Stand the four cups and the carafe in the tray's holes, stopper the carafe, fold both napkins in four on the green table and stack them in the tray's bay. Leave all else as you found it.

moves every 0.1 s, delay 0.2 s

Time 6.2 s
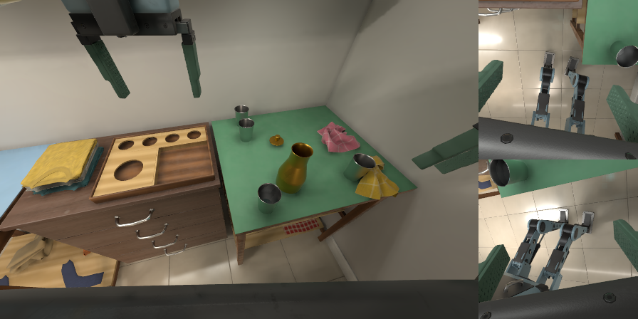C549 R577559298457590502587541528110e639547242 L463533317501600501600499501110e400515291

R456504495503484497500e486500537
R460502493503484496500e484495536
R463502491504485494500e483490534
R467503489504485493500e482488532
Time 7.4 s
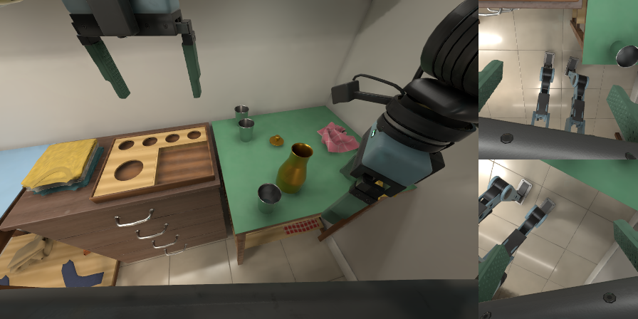C549 R537564287489599500560507580110e617532280 L463533317501600501600499501110e400515291

R496503494503494493500e488484507
R497502495503495494500e488486506
R498502496503496495500e490490505
R499502497502497496500e492491503
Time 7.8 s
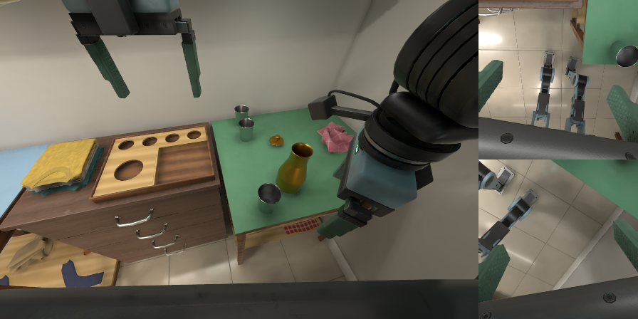C549 R535565284499600504552497585110e611525284 L463533317501600501600499501110e400515291

R499501498501498497500
R499501499
hold
hold
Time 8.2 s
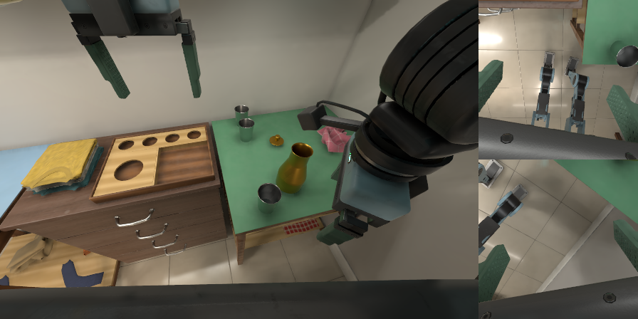C549 R535566283504600506549493587110e609522285 L463533317501600501600499501110e400515291

R500500500501500500500
hold
R500499499500500500500
hold
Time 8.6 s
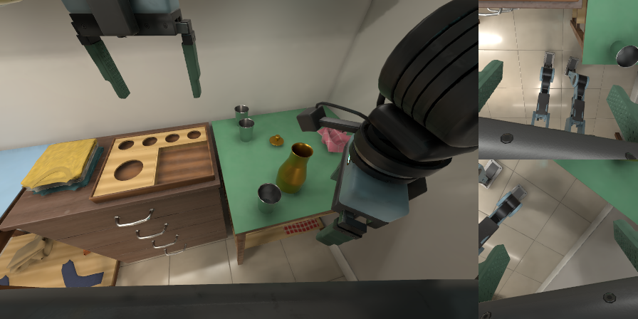C549 R535566283504600507549492587110e609522285 L463533317501600501600499501110e400515291

R500500500 L502501500500499499500
L504501499499498498500
L506502498498497496500
L509502497498496494500
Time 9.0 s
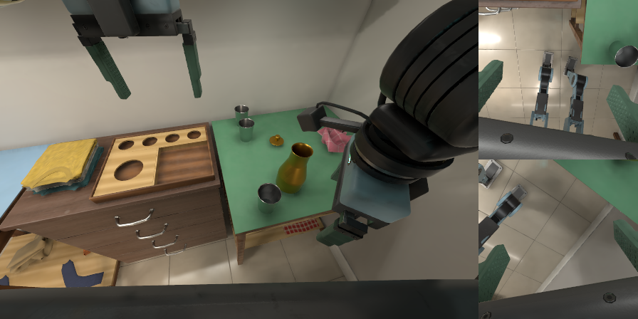C549 R535566283504600507549492587110e609522285 L464534317502600500600498503110e400515291

L511502496497495492500e495501498
L513502494496493491500e495501498
L515502493495492490500e495504499
L517501492493491489500e495504499
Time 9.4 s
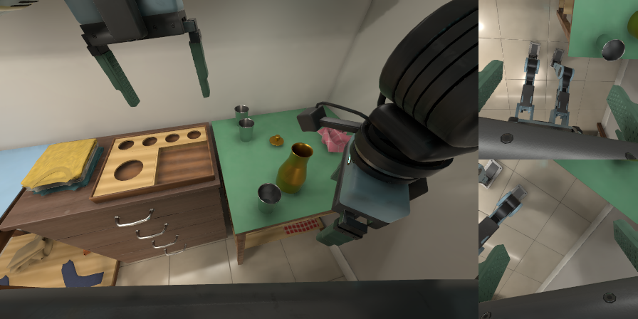C549 R535566283504600507549492587110e609522285 L469534315513599496599487511110e398516291

L519499491491489487500e494505499
L521498490490488486500e493507499
L522496490488486486500e494506499
L523493489485485485500e492507498
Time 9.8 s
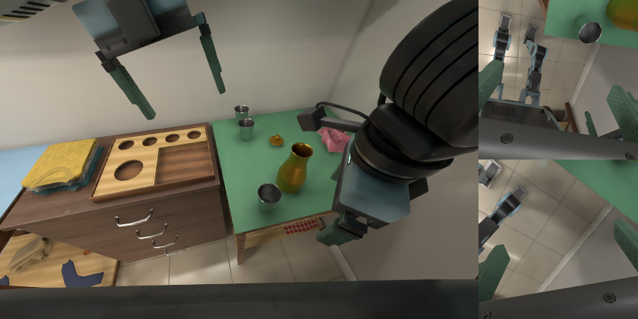C549 R535566283504600507549492587110e609522285 L477534311533594487591472529110e396518291

L524489488483484484500e492507498
L523486489481483484500e491509498
L523482490478482483500e491510498
L522479492474481483500e490510497
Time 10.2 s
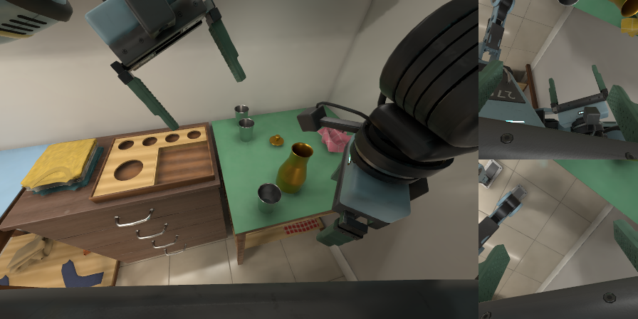C549 R535566283504600507549492587110e609522285 L487530306558578477573464558110e393521290

L520475494471480484500e491508497
L518470497469480484500e491509497
L515468501466481483500e489512496
L511467506463481483500e489513496
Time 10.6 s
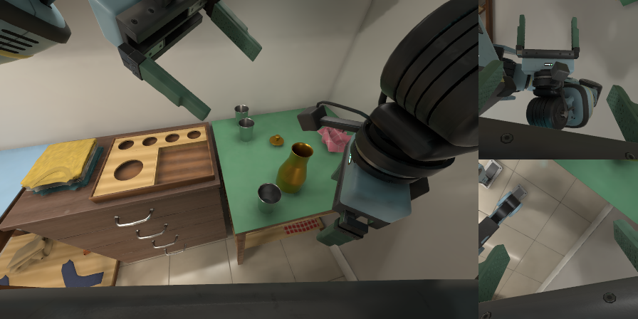C549 R535565283504600507549492587110e609522285 L497519303582549470543481588110e389525289

L507465512460482484500e490510496
L503464517457483484500
L498467524455483484500
L493470530453484484500
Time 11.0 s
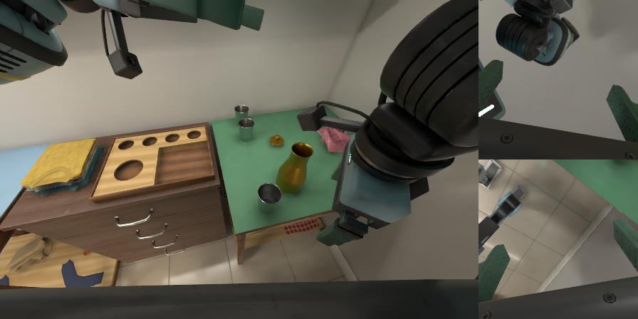C549 R535566283504600507549492587110e609522285 L500503308597509477519532593110e384529287

L488474535452486483500
L483480539450487482500
L479488544449487481500
L475496547449488480500
